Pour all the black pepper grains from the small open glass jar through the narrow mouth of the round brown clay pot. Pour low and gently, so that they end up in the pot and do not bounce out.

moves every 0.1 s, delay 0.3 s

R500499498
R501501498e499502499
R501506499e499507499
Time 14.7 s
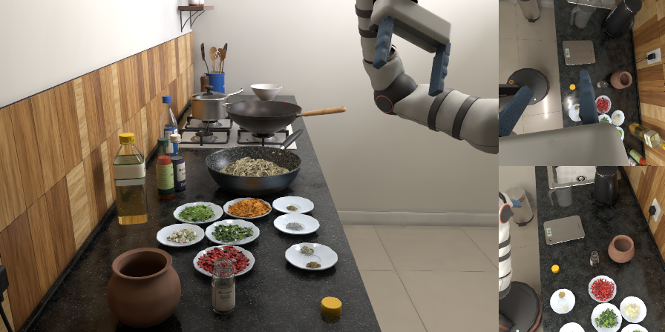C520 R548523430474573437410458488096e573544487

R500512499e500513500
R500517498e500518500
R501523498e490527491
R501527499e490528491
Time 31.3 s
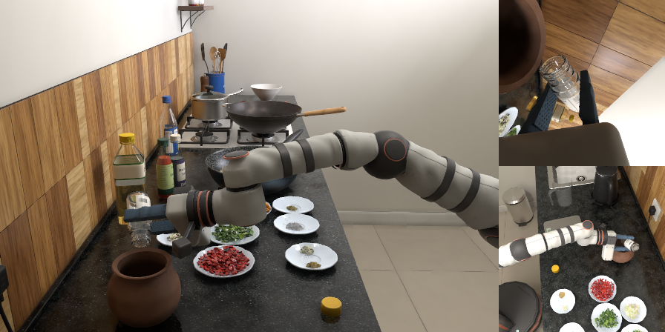C520 R442591441403519516475414455042e559563447

R510499511469513508500
R510500510469511509500
R514500507469511509500
R521500503468511510500
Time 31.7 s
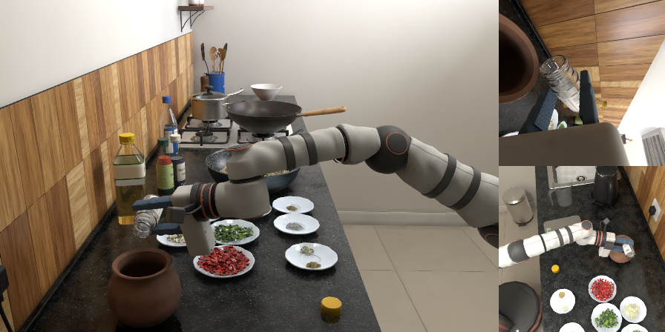C520 R446590447406521526480402506042e560561449

R530500499469511511500
R537501496469511511500
R543504494469512512500
R546508493470513512500
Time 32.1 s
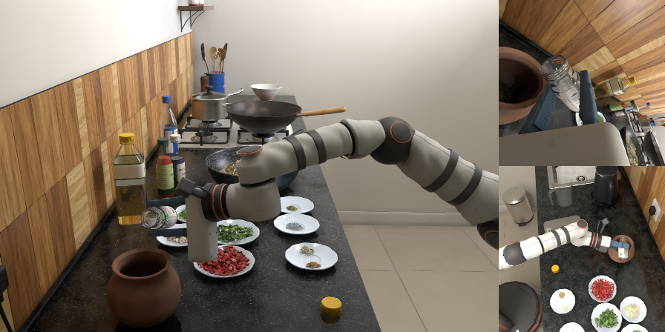C520 R454591449407521532499415553042e564557455

R544513492470513512500
R540518493471512513500
R533524494473511513500
R524529496475510512500
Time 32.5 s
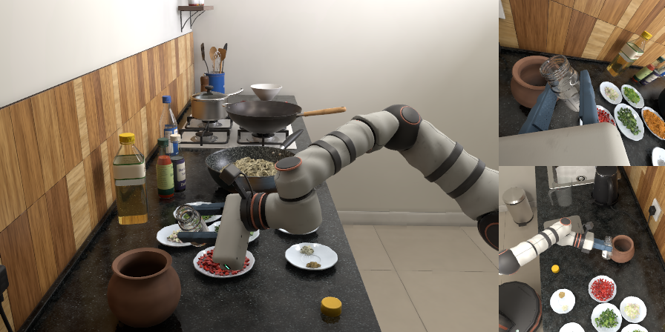C520 R473595446410521538524450583042e569555463

R514539498478508510500
R507547499483505508500
R503544499490503505500
R502535499
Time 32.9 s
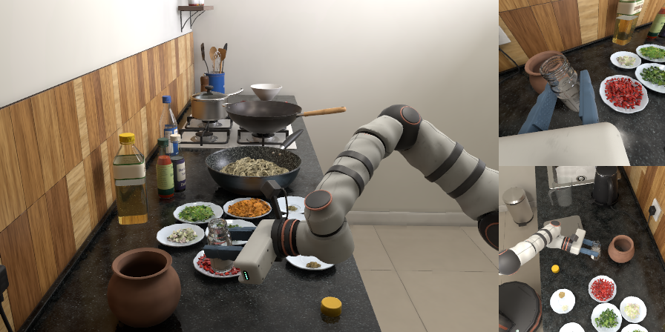C520 R483608444412521543542490590042e566556460

R502522499
R502511499
R502504500
hold
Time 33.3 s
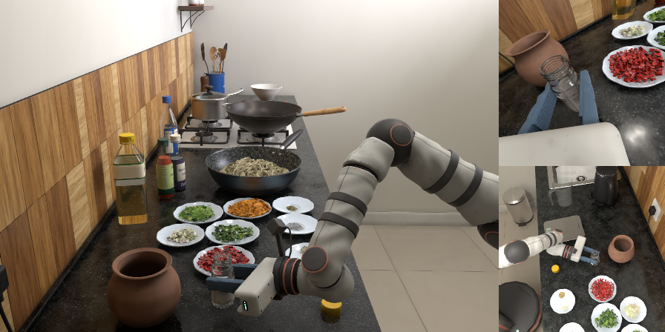C520 R484624444412520544545499589042e561560449

hold
R501499500500500500516
hold
hold
hold
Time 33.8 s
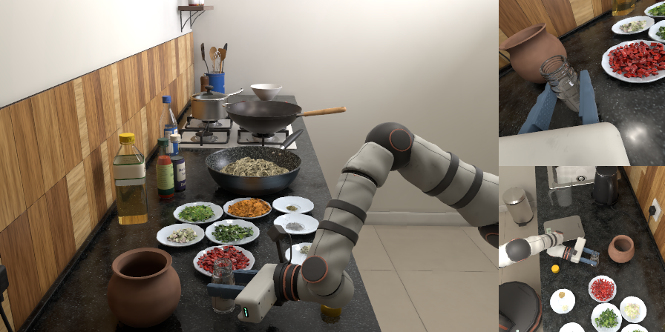C520 R484625444412521544545500589042e560560448

hold
hold
R506497499500500500538
R514491499
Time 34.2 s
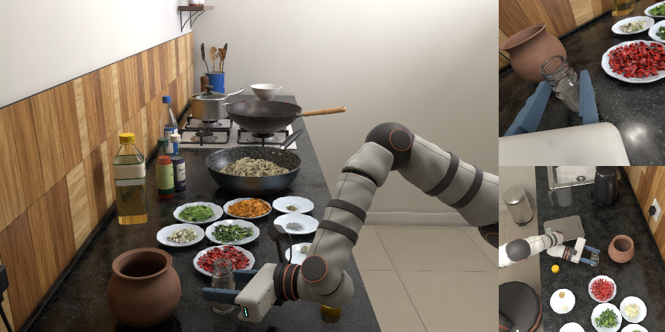C520 R484625444413521544545500589058e560560448

R523482496499500498500
R531472490497500495500
R536466486496500492500
R536463485495500489500
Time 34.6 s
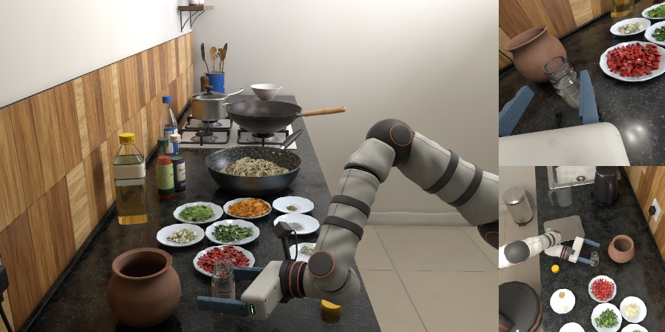C520 R489621443413522543544500590096e563558454

R531465486494501488500
R525470489495501489500
R516480493496500492500
R507492496
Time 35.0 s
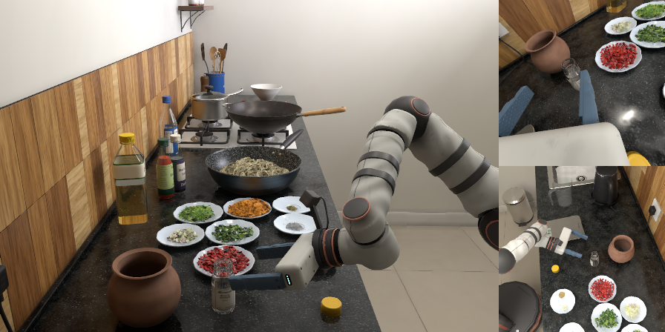C520 R504606437417538541544500590096e575549463

hold
R500500499
hold
hold
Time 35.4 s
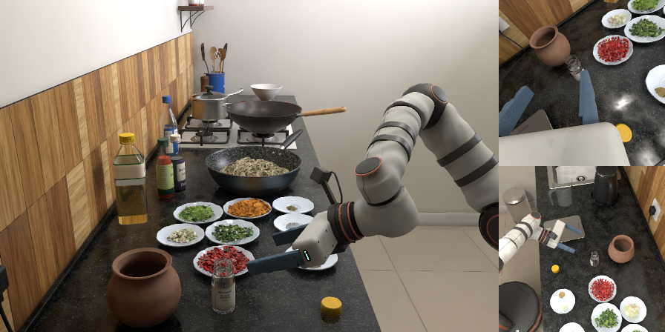C520 R508601435420546539544500590096e579546466

hold
R500499499
hold
hold
R501500499
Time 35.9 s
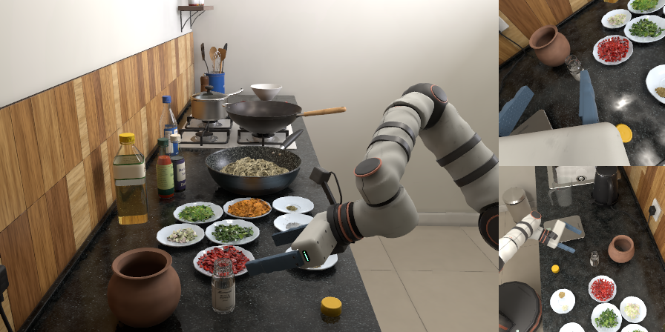C520 R508601435420546539544500590096e579546465

hold
hold
hold
hold
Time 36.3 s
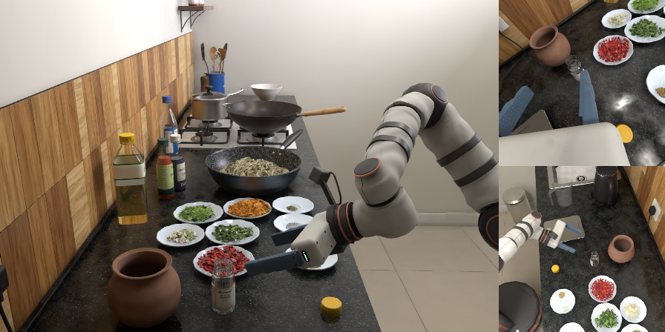C520 R508601435420546539544500590096e579546465

hold
hold
hold
hold
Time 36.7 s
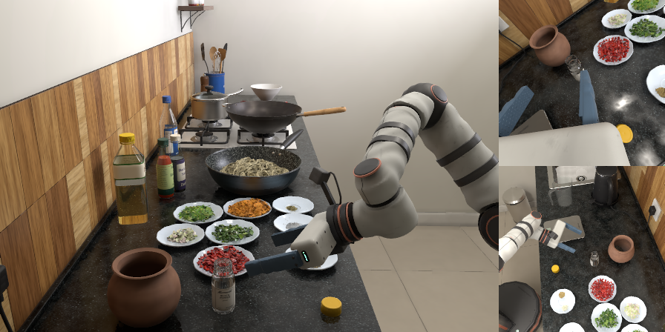C520 R508601435420546539544500590096e579546465

done
